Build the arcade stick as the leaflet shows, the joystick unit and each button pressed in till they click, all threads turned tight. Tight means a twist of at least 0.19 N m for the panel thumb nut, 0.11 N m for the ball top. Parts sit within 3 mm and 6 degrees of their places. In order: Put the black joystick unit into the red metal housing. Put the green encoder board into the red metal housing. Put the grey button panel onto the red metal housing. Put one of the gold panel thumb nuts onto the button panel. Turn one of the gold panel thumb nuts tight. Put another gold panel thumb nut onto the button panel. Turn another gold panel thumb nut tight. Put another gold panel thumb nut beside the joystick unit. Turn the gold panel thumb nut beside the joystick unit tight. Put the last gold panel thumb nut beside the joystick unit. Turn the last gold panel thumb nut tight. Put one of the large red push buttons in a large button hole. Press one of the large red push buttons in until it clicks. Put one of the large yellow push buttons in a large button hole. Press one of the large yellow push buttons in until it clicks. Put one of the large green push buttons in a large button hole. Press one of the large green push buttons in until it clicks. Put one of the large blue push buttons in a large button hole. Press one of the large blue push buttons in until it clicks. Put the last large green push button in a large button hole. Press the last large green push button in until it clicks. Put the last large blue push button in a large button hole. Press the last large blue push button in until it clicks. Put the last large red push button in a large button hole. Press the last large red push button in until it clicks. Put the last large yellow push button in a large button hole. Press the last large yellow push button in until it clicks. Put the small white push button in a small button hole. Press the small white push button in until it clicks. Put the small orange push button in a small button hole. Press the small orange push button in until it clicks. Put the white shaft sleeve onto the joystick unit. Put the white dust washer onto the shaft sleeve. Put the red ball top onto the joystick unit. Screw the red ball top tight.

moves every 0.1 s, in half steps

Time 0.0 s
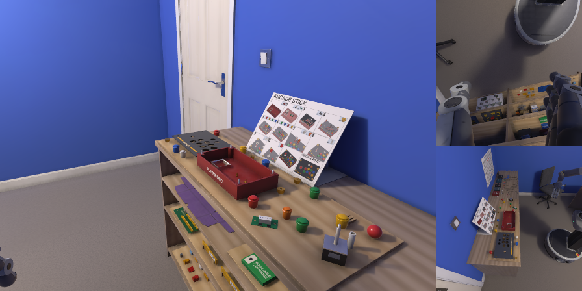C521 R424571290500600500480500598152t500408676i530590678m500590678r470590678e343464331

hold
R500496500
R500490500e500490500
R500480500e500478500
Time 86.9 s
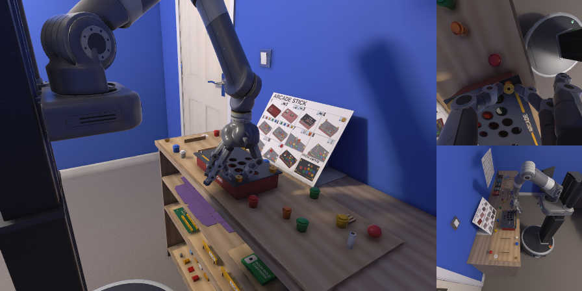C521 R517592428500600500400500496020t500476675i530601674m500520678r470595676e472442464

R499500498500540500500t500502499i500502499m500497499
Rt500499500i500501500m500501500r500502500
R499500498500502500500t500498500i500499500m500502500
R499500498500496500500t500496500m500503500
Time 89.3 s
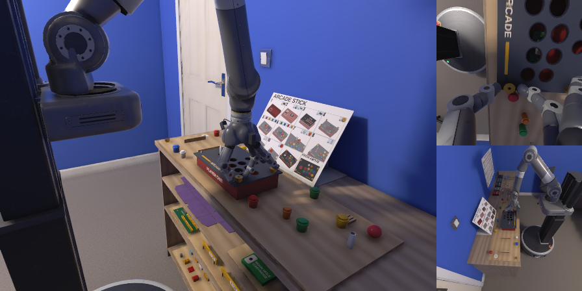C521 R517592428500600500581500559033t500471675i530622659m500527678r470624657e488429423

R500500500500394500500
R500500500500394500500
R500502500500394500500
R500502500500394500500
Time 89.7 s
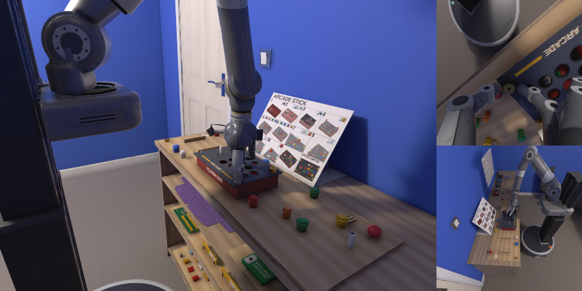C521 R517592428500600500511500599033t500471675i530622659m500527678r470624657e490429417

R500500500500394500500
R499500498500396500500t500503500m500496500
R499502498500412500500t500504500m500495500
R500502500500434500500m500495500
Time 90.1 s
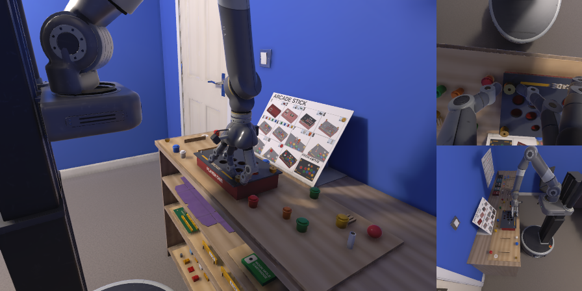C521 R517593428500600500442500581027t500473675i530622659m500524678r470624657e492429411

R501500502500464500500t500504500m500495500
R500500500500490500500t500504500m500495500
Rt500504501m500499500
Rt500499500i500502498m500498499
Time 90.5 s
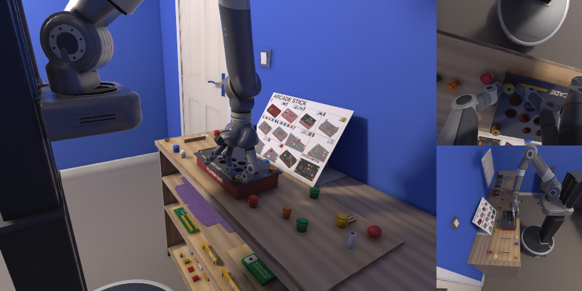C521 R517593428500600500434500575022t500476676i530622659m500522679r470624657e492430410

R500500500500506500500t500503499i500501499m500491497r500499501
R500500500500528500500t500511495i500498501m500479491r500496503
R500500500500556500500t500521491i500496504m500467484r500493506
R502500499500582500500t500524489i500493505m500463481r500492506
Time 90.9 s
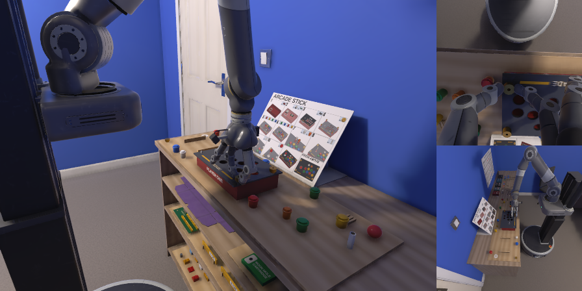C521 R516593428500600500459500591019t500477675i530617664m500519677r470619662e492430411

R502498499500598500500i500494505r500492506
R502498499500606500500t500523490i500492506r500492506
R502498499500608500500i500492505r500492505
R502498499499608498500i500495503r500492505
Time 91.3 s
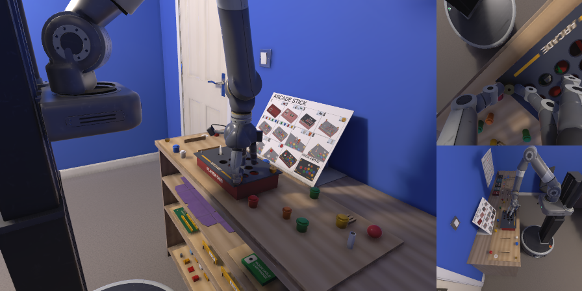C521 R517593428500600500539500592018t500478675i530607671m500519677r470609669e490429417

R502498499499608498500i500498501r500492505
R501498497500608500500i500495503r500492505
R501498497500606500500
R501498497498606501500
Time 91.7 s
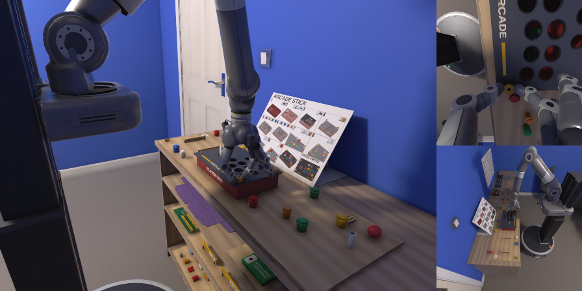C521 R517593428500600500594500533018t500478675i530603673m500519677r470601674e488429423

R501498497498608501500e488502538
R500498496500608500500
R498498497500606500500
R498498497500606500500e484506543
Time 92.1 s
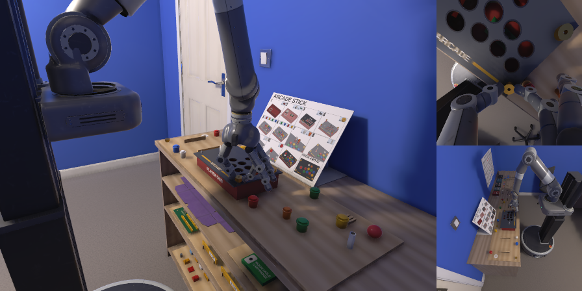C521 R517593428500600500588500453018t500478675i530602674m500519677r470600675e486430430

R498498497500606500500
R498498497498608501500
R496498498498608501500
R496498498500606500500
